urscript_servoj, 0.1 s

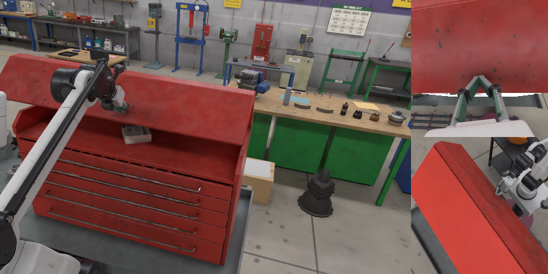R joints -7 -30 68 -1 44 1, 466 51 1571, 72 8 -69, 11 -99 0, 0. Torso joints 425. Camera -439 -451 2002, 87 17 -46, 24 -97 9
servoj([-0.1193, -0.5176, 1.1853, -0.0094, 0.7671, 0.0129])
rq_move(255)
set_torso([0.425])

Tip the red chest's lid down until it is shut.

servoj([-0.1228, -0.5742, 1.3006, -0.0060, 0.8380, 0.0049])
